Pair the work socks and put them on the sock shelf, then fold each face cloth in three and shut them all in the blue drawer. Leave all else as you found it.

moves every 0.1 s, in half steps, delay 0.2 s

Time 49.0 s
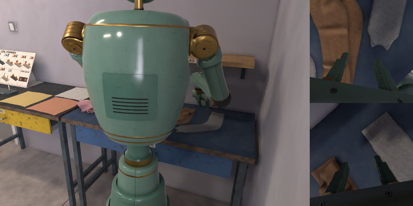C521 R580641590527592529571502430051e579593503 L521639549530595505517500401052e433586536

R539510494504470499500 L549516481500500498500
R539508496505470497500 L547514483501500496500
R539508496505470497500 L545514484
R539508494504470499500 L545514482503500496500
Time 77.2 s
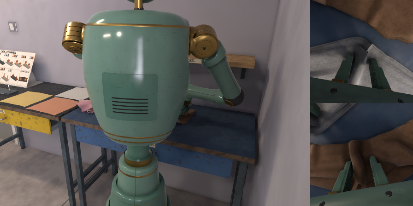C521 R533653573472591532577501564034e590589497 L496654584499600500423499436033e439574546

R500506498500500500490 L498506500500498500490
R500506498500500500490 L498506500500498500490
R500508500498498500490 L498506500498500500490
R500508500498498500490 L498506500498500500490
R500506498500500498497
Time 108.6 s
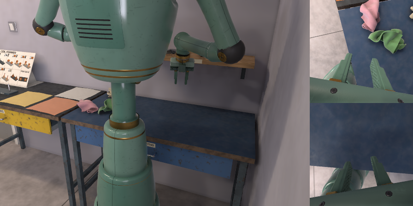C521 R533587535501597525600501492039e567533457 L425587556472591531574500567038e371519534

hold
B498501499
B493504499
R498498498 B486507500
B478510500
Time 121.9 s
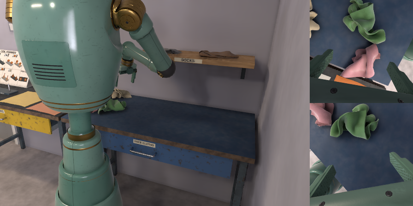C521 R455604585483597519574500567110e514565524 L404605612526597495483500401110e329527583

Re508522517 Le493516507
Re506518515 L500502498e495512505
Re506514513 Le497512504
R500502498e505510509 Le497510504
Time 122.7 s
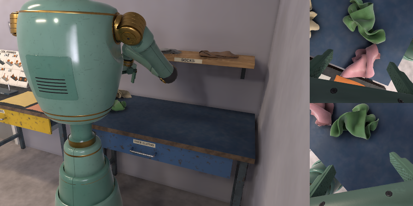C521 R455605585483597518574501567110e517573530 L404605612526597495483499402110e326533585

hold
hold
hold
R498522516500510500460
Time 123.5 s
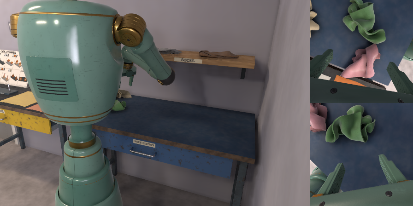C521 R455610590485597519580501559056e515576531 L404605612525597495483499402110e326534585

R499542538502524500500
R496542540502524500500
R496542540502526500500
R497542538500526500500
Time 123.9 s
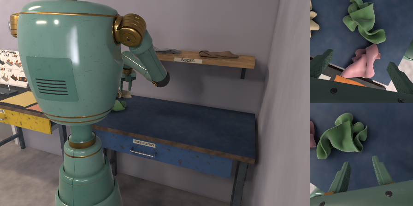C521 R454620599488597522590501544044e508579532 L404605612525597495483499402110e326534585

R497540538500524500500
R497540538502524500500
R499542536502524498500
R499542538502524498500
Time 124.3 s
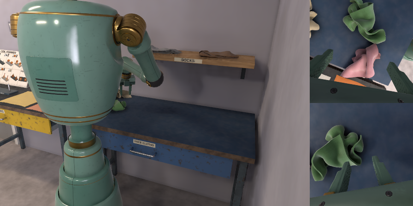C521 R453629608493597523596501526044e501580536 L404605612525597495483499402110e326534585

R497540536502522500500
R499524522502514500500
hold
hold
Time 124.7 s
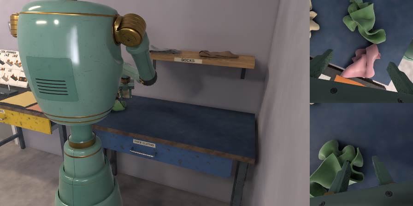C521 R453638616497597524600500510044e493580540 L404605612525597495483499402110e326534585

hold
R497510506
R494520511
R492520515
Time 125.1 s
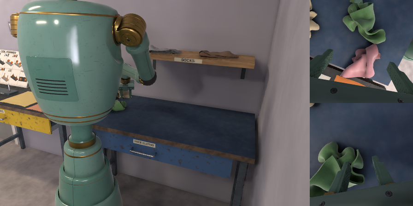C521 R453639616497597525600500509044e492580540 L404605612526597495483499402110e326534585

R494518513
R499522508
R502524502
R502526500
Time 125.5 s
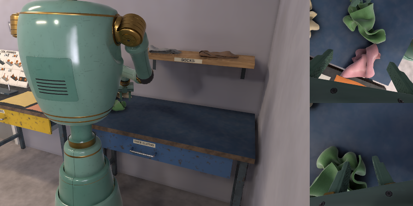C521 R452644619498597525600500509044e488578542 L404605612525597495483499402110e326534585

R502524500
R502512500
hold
hold
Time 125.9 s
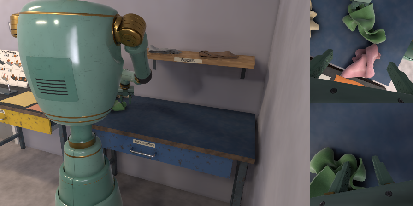C521 R452649620498597525600500509044e486578543 L404605612525597495483499402110e326534585

hold
R500500500500500502460
R500500500500500502460
R500500498500500500471
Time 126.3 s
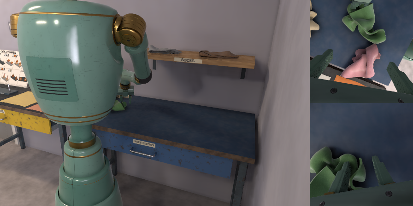C521 R452649620497597525600500509043e486578543 L404605612526597495483499402110e326534585

hold
hold
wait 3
R495476495508496501500 L490498499501500496500
R490454488514494502500 L478496499499500492500
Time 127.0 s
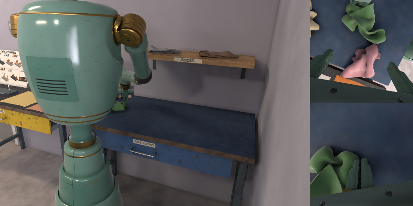C521 R452649620497597525600501509003e486578543 L404605612526597495483499402110e326534585

R488448484514492502500 L474496500497500490500
R488446484514492502500 L474498500498500488500
R488446484516492502500 L474498500500500488500
R488446482514492502500 L474498500499500490500
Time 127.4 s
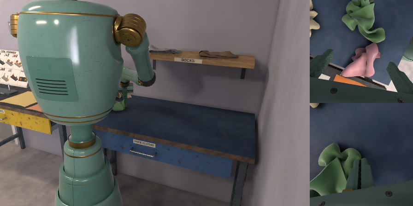C521 R450642617495594533599501513003e492581538 L400605612530595494483499402110e321535583

R488444484514488502500 L474498500497500490500
R488444484512482502500e532496490 L476498501498500488500
R486444484512480504500e533492495 L482498499499500490500
R486444486509482505500 L488500496499498492500
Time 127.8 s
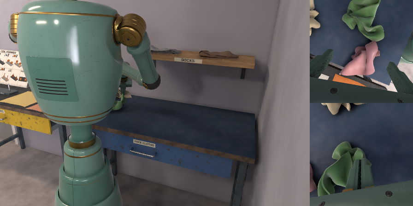C521 R448629614491590543598501520003e498583533 L394605612539592493483500402110e314536578

R488442484509482505500 L490500497497498492500
R490442484512482504500 L490500497497498492500
R488442484512482504500 L488500498499498490500
R488442484512482504500 L488500498499498490500
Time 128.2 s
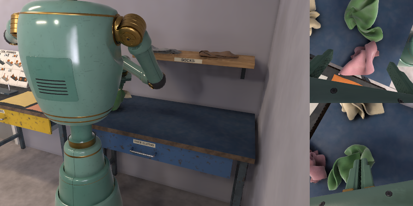C521 R445617610481586548594502533003e504581532 L391604612545589492483500401110e310537574

R488444484512480504500 L490500499499498492500
R490446484510480503500 L490502499499498492500
R494448485506482503500 L490500497499498490500
R500450486504484503500 L488500496499496492500
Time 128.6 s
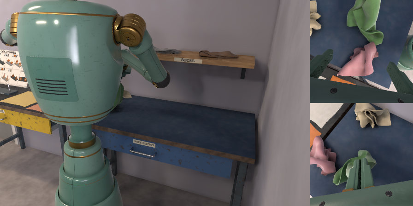C521 R443604607472581552589500546003e509580531 L389605612552585492485500401110e306538571

R500450486502484502500 L490500499499496492500
R500450486502482502500 L490500497497498492500
R500452486502482502500 L488502498497498490500
R502452486502482502500 L490502499499498490500
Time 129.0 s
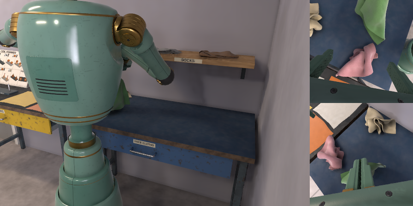C521 R442593604464578551582500557003e514576532 L387605612557582493487501401110e304538568

R500450486502482502500 L490502499499498492500
R502450486502484502500 L488500498499498492500
R500448486502484502500 L488500496499498492500
R498448486502482502500 L490500497499498490500
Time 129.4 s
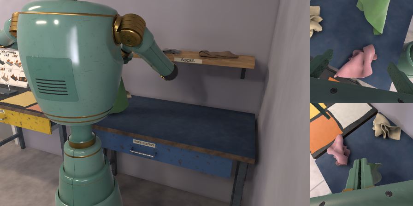C521 R442582600456577547573500568003e519570535 L384606611563577493489500401110e301539565

R500452488502482502500 L490500499499498490500
R500456488502484502500 L490498499499498492500
R501472492502490502500 L494500499
L498500500
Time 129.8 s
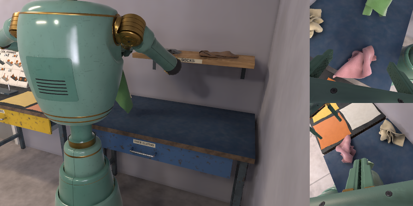C521 R442571598449575542564500577003e523564538 L382606611569572494490500400110e299540562

hold
hold
hold
hold
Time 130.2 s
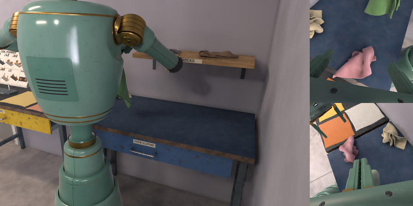C521 R443568597447574541561500579003e524562538 L381606611570571494491500400110e299540562

L498500500
hold
hold
hold
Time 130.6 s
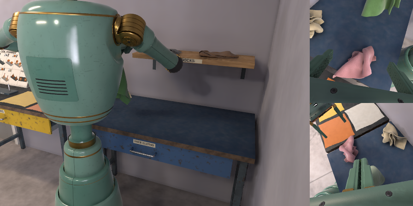C521 R443568597447574541561500579003e524562538 L381606611570571494491500400110e299540562

hold
hold
hold
hold
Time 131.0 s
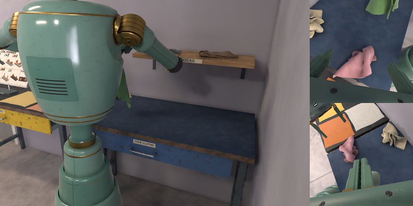C521 R442568597447574541561500579003e524562538 L381606611570571494491500400110e299540562

hold
hold
hold
hold
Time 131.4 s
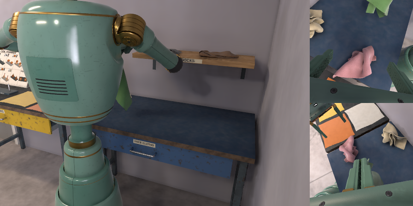C521 R442568597447574541561500579003e524562538 L381606611570571494491500400110e299540562

hold
hold
hold
hold
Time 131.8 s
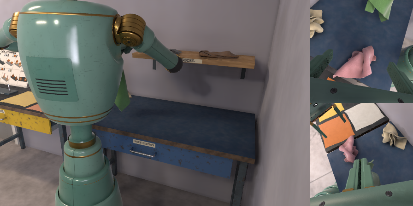C521 R442568597447574541561500579003e524562538 L381606611570571494491500400110e299540562

hold
hold
hold
hold
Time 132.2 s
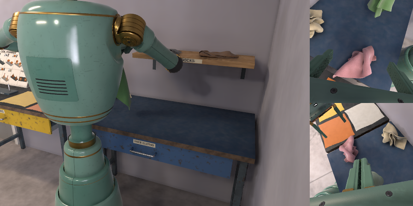C521 R442568597447574541561500579003e524562538 L381606611570571494491500400110e299540562

hold
hold
hold
hold
